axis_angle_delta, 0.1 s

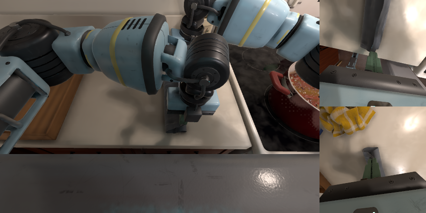R 565 -68 1004, 0 18 -98, 0 -98 -18, 1. L 336 -70 998, 0 4 -100, -1 -100 -4, 0. Base. Head 0 57. Camera 151 0 1360, 54 0 -84, 0 -100 0

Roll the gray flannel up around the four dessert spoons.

right position: 0.0 -1.7 -1.1; rotation: 0.98 0.19 0.00 2.6; gripper: 0.0
left position: 0.0 -1.9 -1.1; rotation: 1.00 0.00 -0.02 1.0
base: 0.0 0.0 0.0
